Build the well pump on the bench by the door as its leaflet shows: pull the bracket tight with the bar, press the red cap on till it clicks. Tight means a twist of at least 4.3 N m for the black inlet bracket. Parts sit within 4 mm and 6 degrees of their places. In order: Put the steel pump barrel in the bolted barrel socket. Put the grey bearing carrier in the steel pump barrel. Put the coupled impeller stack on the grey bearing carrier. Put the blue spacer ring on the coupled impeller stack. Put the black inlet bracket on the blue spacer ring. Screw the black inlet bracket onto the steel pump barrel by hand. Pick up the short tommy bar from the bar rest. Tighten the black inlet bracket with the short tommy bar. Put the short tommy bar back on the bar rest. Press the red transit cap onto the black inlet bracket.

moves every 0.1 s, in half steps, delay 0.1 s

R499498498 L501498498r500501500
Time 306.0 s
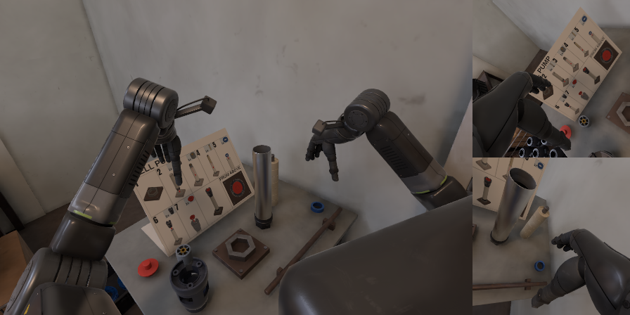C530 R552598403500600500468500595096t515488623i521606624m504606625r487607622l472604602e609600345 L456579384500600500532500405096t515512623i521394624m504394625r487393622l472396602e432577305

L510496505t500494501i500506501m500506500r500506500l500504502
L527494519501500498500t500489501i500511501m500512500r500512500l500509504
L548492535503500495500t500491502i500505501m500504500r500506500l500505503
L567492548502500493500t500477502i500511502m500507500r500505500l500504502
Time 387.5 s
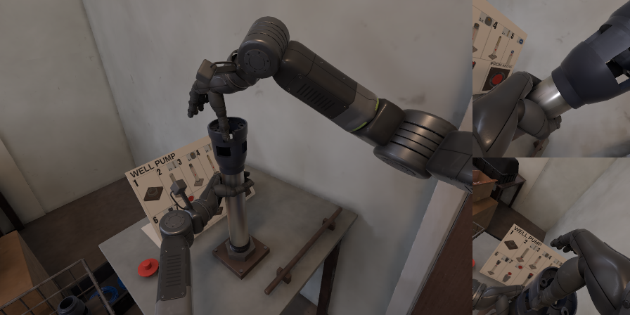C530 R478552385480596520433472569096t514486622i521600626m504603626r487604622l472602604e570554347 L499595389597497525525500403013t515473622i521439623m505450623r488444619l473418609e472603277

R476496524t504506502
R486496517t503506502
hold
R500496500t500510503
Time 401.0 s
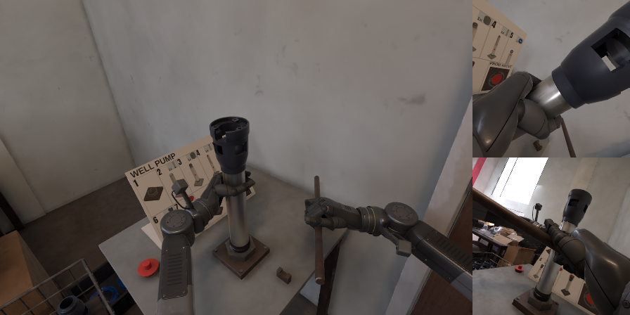C530 R530616361415553496447418523000t564596579i522543565m505545556r488544555l471548573e621621294 L500596390597497524524500403014t516472622i521438623m505449623r488443620l473418609e472602277

R491460457504480511500i500500497r500501498
R493462456502480512500i500500497m500501497r500501498
R492464454502480512500i500501497r500501498l500499498
R492464452502480512500i500501497m500502498r500501498
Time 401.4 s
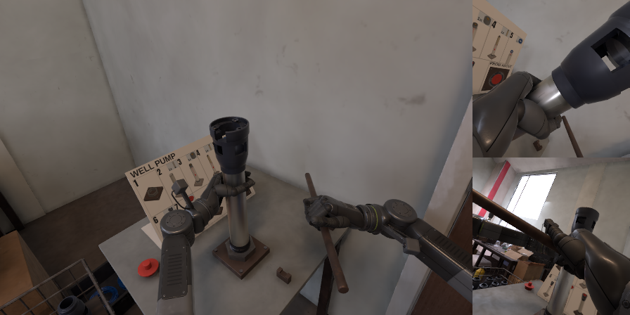C530 R528608352412544483453413514000t564596579i522542562m505544554r488543553l471547572e619621294 L500596390597497524524500403014t516472622i521438623m505449623r488443620l473418609e472602277

R491464450504478511500i500501497r499501498
R491466450504478511500i500501497r499501498l500499498
R492466452504480511500i500501497
R492466452504480511500i500501497r500501498
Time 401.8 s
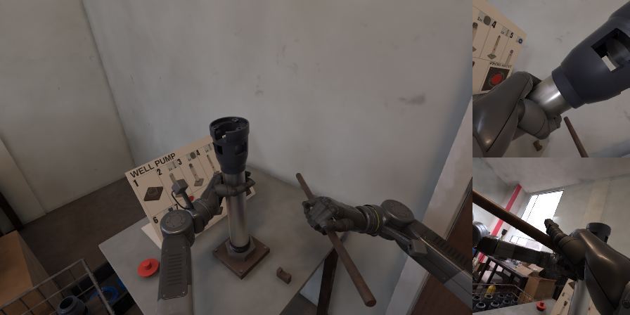C530 R526602344411537473459409508000t564596579i522542560m505544553r488542551l471546570e618622294 L500596390597497524524500403014t516472622i521438623m505449623r488443620l473418609e472602277

R491466450504480511500i500501497l500500498
R491464450502480512500r500501498
R491464450502480512500
R491464450504478513500r500501498l500500498
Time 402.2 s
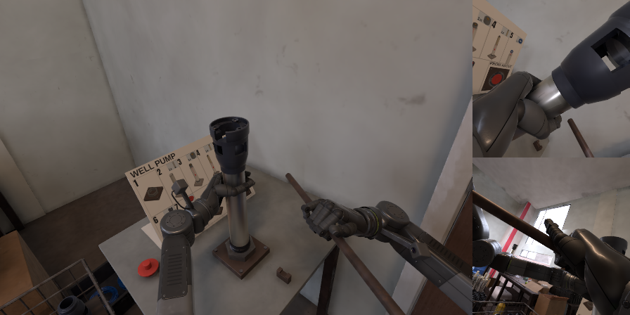C530 R524596334413530462467406502000t564596579i522541559m505544552r488542549l471545568e615623293 L500596390597497524524500403014t516472622i521438623m505449623r488443620l473418609e472602277

R491466450504478513500
R492464452504480511500r500501498e485500505
R491460457504480511500l500500498e484498509
R491454463504480511500e478498517
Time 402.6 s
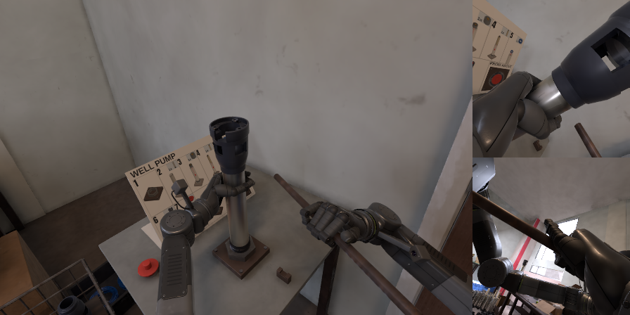C530 R523590324416521450477403497000t564596579i522541559m505544551r488542548l471545566e611623293 L500596390597497524524500403014t516472622i521438623m505449623r488443620l473418609e472602277

R491446471504480511500r499501498e472496523
R490438476504480513500e478490538
R490436482504482511500l500500498e487484548
R492442488503484510500e487484546
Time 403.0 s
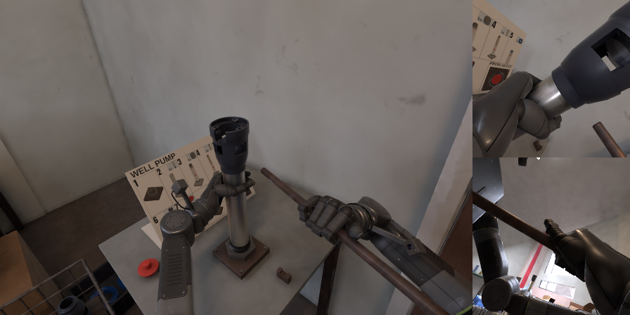C530 R521580318422514439487401494000t564596579i522541559m506543551r487541547l471545565e606622297 L500596390597497524524500403014t516472622i521438623m505449623r488443620l473418609e472602277

R491454497504488507500e478488538
R489468504504492505500r500502499e475490528
R491482505l500500498e484492517
R496490501502498499500e495496510
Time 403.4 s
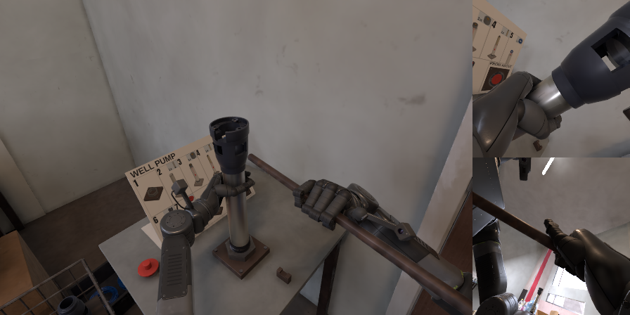C530 R519571317427510432493401492000t564596580i522541558m506543551r487541547l471544565e602620304 L500596390597497524524500403014t516472622i521438623m505449623r488443620l473418609e472603277

Re502498506
hold
R501496498
R501496498504500499500l500500498
hold
R500496500506496500500
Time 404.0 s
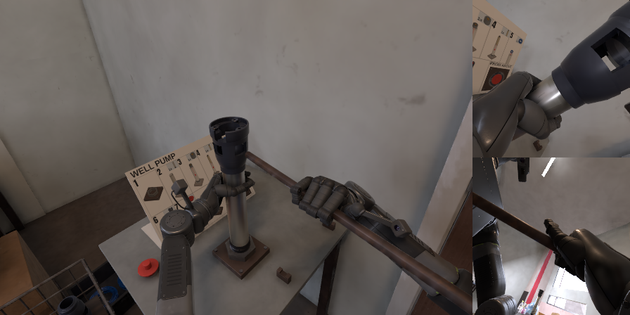C530 R519570317428510432494401492000t564596580i522541558m506543551r488542547l471544564e601620304 L500596390597497524524500403014t516472622i521438623m505449623r488443620l473418609e472602277

R499498504507494502500
R496498507509492503500
R493498512509492501500
R483496528506494500500
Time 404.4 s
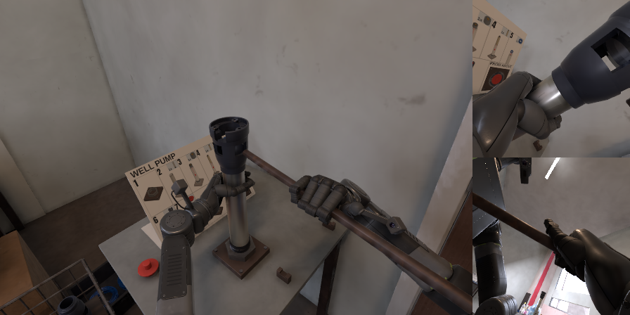C530 R518571318430511430496401489000t564596580i522541558m506543551r488542547l471543563e599619307 L500596390597497524524500403014t516472622i521438623m505449623r488443620l473418609e472602277

R472496544
R463494555
R461494558
R462494560
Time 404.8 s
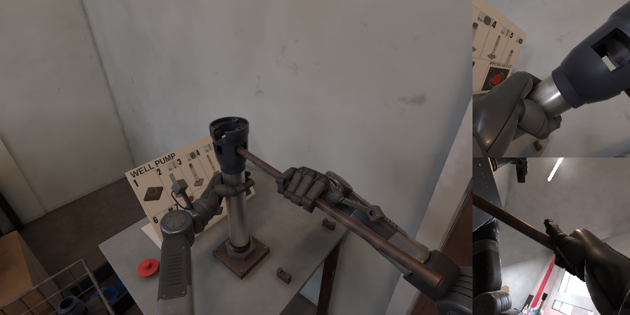C530 R514571326432511428497401488000t564596580i522541558m506543551r488542547l471543563e593615313 L500596390597497524524500403014t516472622i521438623m505449623r488443620l473418609e472602277

R461494558504502499500e462460545 Li500515496m500503500r500503499
R460494539504508499500e471472530
R460494521504514499500e482486510
R461494502504520499500e491502492 Lm500505497
